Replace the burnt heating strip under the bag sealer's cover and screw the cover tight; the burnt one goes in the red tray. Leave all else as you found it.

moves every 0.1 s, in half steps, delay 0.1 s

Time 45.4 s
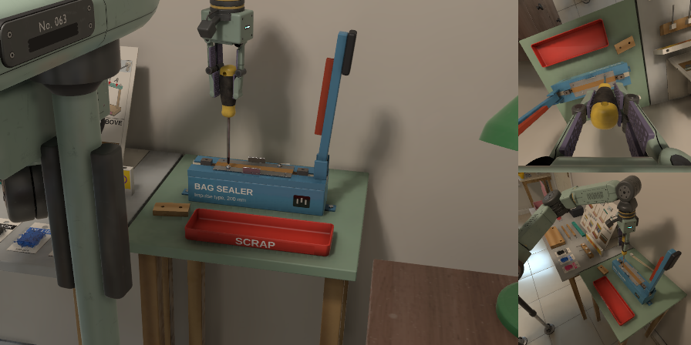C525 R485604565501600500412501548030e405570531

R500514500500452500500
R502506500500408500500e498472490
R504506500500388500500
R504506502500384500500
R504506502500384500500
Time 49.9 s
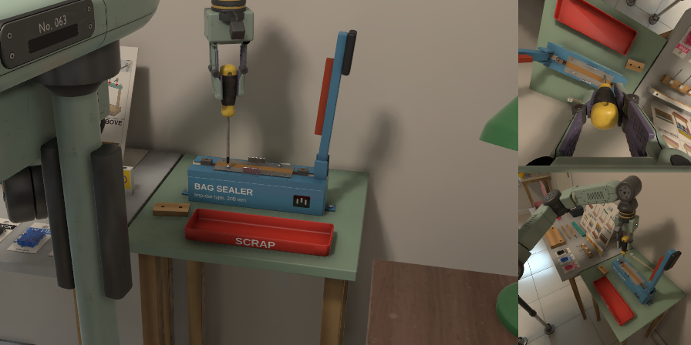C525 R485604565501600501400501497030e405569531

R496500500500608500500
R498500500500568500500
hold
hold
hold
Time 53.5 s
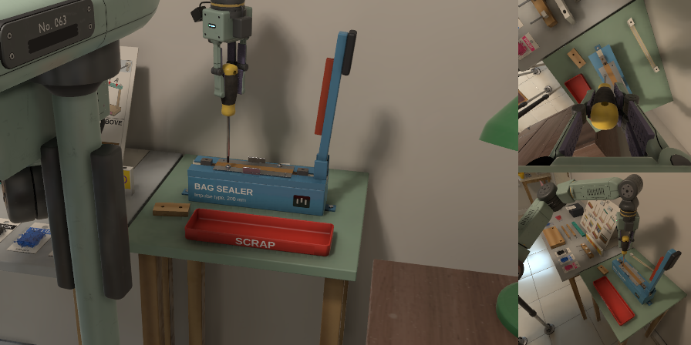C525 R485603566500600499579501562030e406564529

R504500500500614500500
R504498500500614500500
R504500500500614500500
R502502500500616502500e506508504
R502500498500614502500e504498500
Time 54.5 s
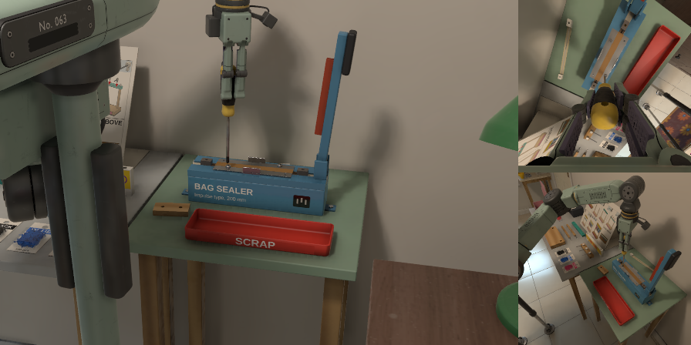C525 R486604566499600501508501400030e408569531

R498500496498616500500
R498498496500614500500e496506502
R498500498500616500500e494496498
R498500498500614502500
R496500498500614500500e494500498
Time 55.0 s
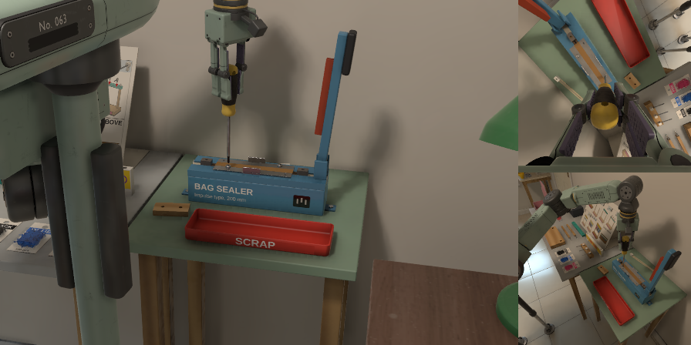C525 R486603565500600501416501446030e406569531

R496500500500618500500e492494496
R496498500500616500500
R498500500500606500500e496496498
R498502500500566500500
R498498500500524500500e498488494
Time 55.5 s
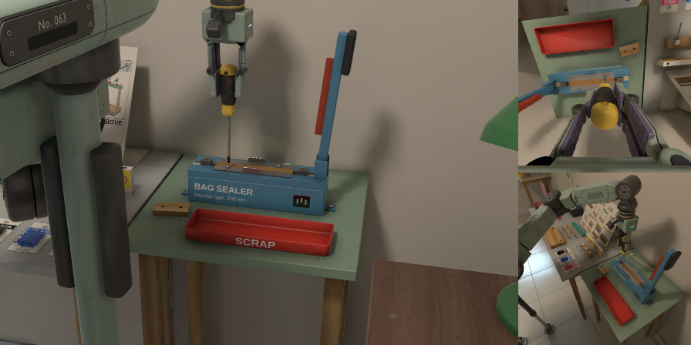C525 R485604565501600501410501543030e405568530

hold
hold
R500510500
R500518500500492500500
R502512500500452500500
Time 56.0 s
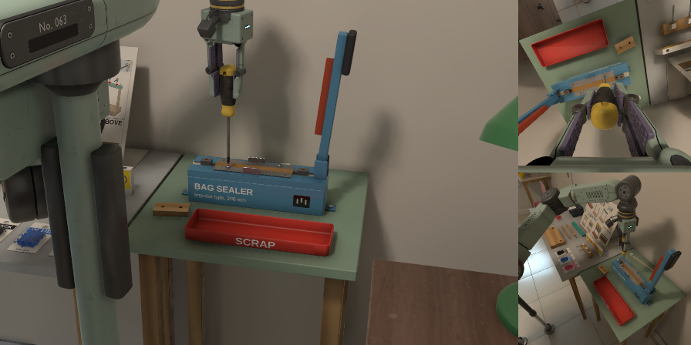C525 R485605565501600500412501547030e404568530

R504506500500410500500
R504506500500388500500
R504506502500384500500
R504506502500384500500
R504506502500384500500e504488496
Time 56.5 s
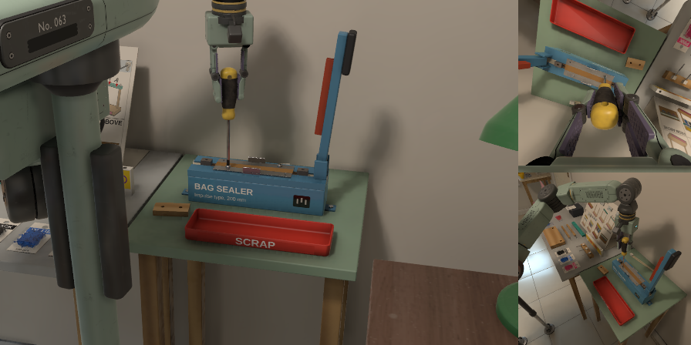C525 R486605565500600501408501462030e405561527

R504506504500384500500
R504506504500384500500e504502502
R502506504500380500500e504506504
R502506504502382500500e502500500
R500506504502384500500e500504502
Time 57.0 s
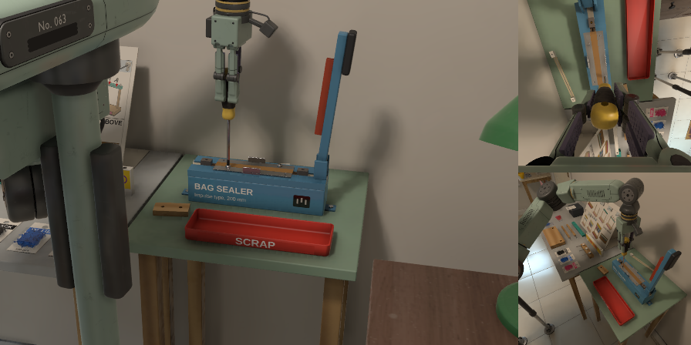C525 R487605566499600500490500400030e407560527

R500506504500384500500
R498506504500384498500e498506502
R498506502502382500500
R498506502500384500500e496506502
R496506502500382500500e494506502
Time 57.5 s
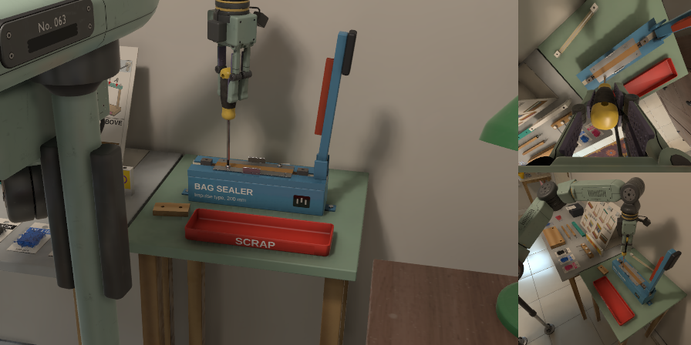C525 R486605566498600500583501445030e407560528

R496506502500384498500e494504500
R496506500500384500500e494504500
R498506500500382500500
R498506498500382500500e492504500
R498506498500384500500e492506500
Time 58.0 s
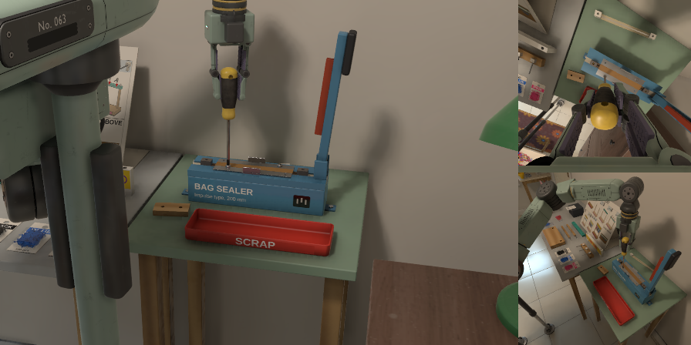C525 R485605566500600499588501548030e406560527

R498504498500392500500e492512502
R498496500500432498500
R500488500500480500500
R502486502500542500500
R502494502500592500500
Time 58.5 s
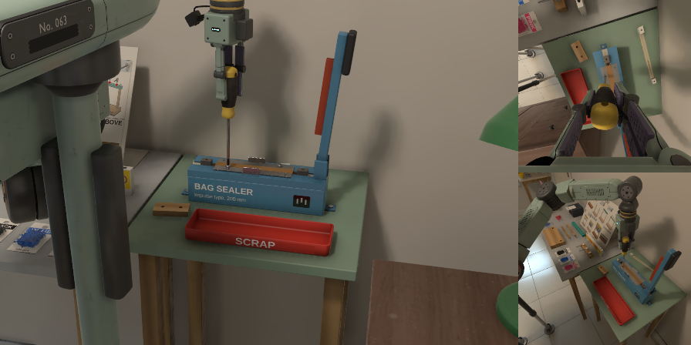C525 R485604566500600499549501587030e406561527

R502500504500612500500
R502500502500614500500
R504500500500614500500
R504500500500616500500
R502500500500616502500
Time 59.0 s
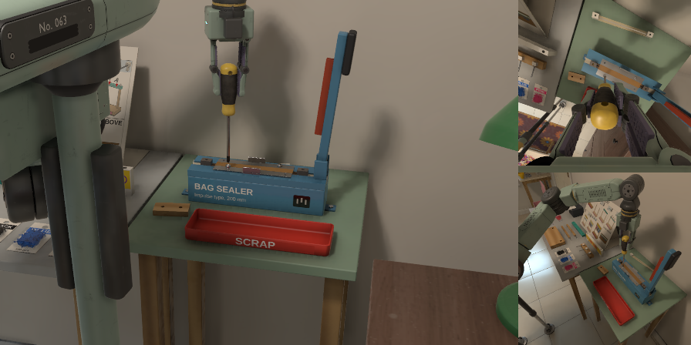C525 R486603567500600499600500503030e408568531

R504500500500616500500e502496500
R504500498500616500500
R502498496500614500500
R502500496500616500500e500496498
R502500498500618500500
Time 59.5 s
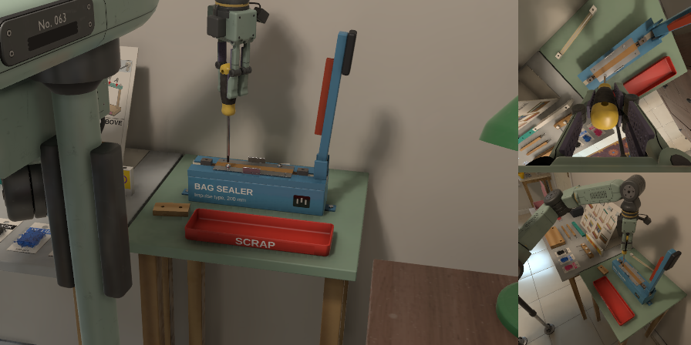C525 R486603566499600500549501413030e408568531

R500498496500616500500e496504500
R500502496500614500500e494494496
R498500496500614500500
R498498496500614500500e496506502
R498500498500614500500e494496498
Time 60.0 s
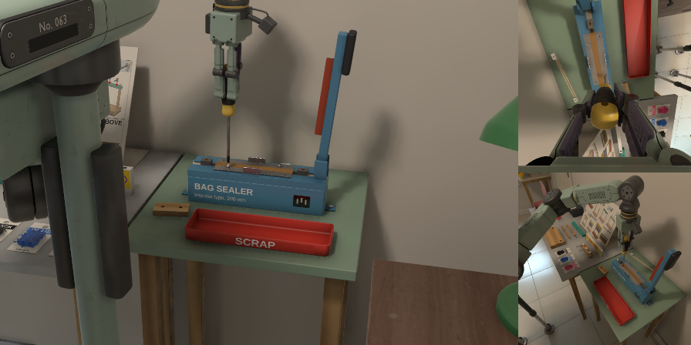C525 R486603565500600501446501416030e407569531

R496500498500618502500
R496498498500616500500e494500498
R496500500500614500500e492496496
R496500500500614500500
R498500500500608500500e496492496
